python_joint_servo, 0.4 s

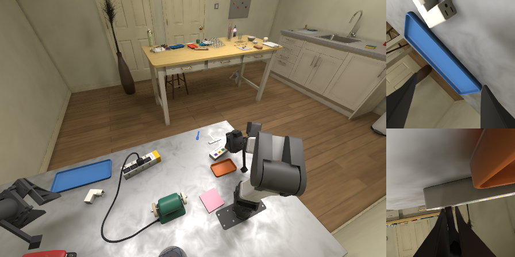R joints -37 -18 155 -4 53 -28, 339 -406 37, 83 12 -55, -14 99 1, 12. L joints -33 -24 136 39 53 1, 306 334 105, 65 -30 -69, -19 82 -54, 75. Camera -83 -33 652, 68 -29 -67, -39 -92 0
right.servo_j([-0.651, -0.314, 2.704, -0.067, 0.932, -0.496])
right.gripper.move(0.012)
left.servo_j([-0.568, -0.416, 2.376, 0.674, 0.919, 0.020])
left.gripper.move(0.075)

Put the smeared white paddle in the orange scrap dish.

right.servo_j([-0.655, -0.315, 2.705, -0.071, 0.927, -0.497])
right.gripper.move(0.003)
